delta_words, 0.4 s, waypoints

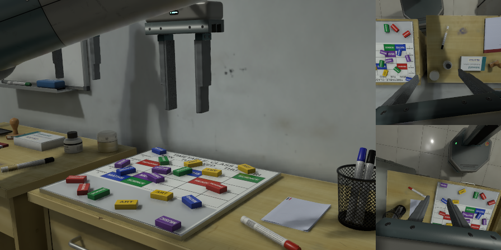R -6 121 716, 1 100 0, -81 1 58, 56. L -323 114 1227, 0 100 0, -88 0 48, 128. Base. Camera 1107, -1 22 98, 100 3 0

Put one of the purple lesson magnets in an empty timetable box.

R left 37 down 173 near 4 cw 4 L right 1 B500500500
